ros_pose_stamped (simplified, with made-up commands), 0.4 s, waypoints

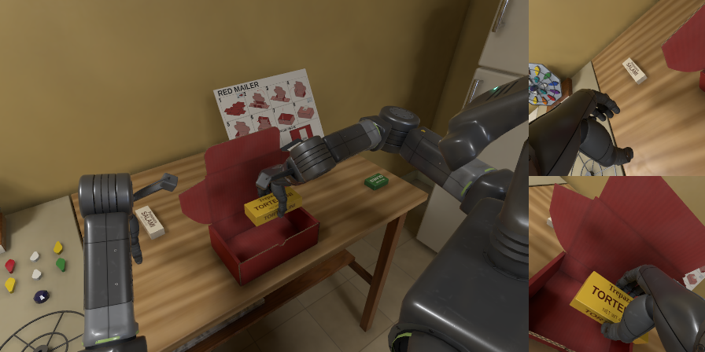R 492 -23 982, 7 -1 -100, 98 -18 7, 52, tips 14 10 124, 20 77 126, 4 77 125, -13 77 122, -28 90 109. L 589 293 993, -7 1 -100, -99 15 7, 61, tips 15 -9 125, 21 -84 125, 4 -85 125, -13 -86 121, -28 -88 109. Base. Camera 52 409 1496, 60 -56 -57, -69 -72 -2
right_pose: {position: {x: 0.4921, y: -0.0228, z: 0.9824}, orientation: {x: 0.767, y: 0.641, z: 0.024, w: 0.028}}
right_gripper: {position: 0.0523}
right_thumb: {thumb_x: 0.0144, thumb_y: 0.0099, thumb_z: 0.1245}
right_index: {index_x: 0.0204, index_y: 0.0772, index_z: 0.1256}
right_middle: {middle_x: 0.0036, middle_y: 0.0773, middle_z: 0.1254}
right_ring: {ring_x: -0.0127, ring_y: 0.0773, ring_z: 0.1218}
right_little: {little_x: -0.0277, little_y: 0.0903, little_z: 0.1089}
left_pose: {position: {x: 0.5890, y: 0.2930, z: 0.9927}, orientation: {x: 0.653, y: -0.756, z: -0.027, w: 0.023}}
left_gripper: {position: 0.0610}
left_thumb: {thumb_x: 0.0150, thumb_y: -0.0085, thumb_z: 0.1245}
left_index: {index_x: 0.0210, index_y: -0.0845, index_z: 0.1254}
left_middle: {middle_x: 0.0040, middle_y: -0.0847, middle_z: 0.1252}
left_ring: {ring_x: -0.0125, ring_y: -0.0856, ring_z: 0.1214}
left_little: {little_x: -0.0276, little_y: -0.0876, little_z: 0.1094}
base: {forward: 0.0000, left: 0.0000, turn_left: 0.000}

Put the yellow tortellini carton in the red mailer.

right_pose: {position: {x: 0.4978, y: -0.0233, z: 0.9255}, orientation: {x: 0.766, y: 0.642, z: 0.023, w: 0.028}}
right_gripper: {position: 0.0379}
right_thumb: {thumb_x: 0.0136, thumb_y: 0.0281, thumb_z: 0.1225}
right_index: {index_x: 0.0202, index_y: 0.0672, index_z: 0.1243}
right_middle: {middle_x: 0.0041, middle_y: 0.0711, middle_z: 0.1242}
right_ring: {ring_x: -0.0122, ring_y: 0.0738, ring_z: 0.1212}
right_little: {little_x: -0.0275, little_y: 0.0904, little_z: 0.1089}
left_pose: {position: {x: 0.5890, y: 0.2935, z: 0.9925}, orientation: {x: 0.653, y: -0.756, z: -0.027, w: 0.023}}
left_gripper: {position: 0.0613}
left_thumb: {thumb_x: 0.0148, thumb_y: -0.0098, thumb_z: 0.1247}
left_index: {index_x: 0.0212, index_y: -0.0857, index_z: 0.1259}
left_middle: {middle_x: 0.0040, middle_y: -0.0843, middle_z: 0.1254}
left_ring: {ring_x: -0.0125, ring_y: -0.0860, ring_z: 0.1214}
left_little: {little_x: -0.0277, little_y: -0.0876, little_z: 0.1094}
base: {forward: 0.0005, left: -0.0004, turn_left: 0.000}
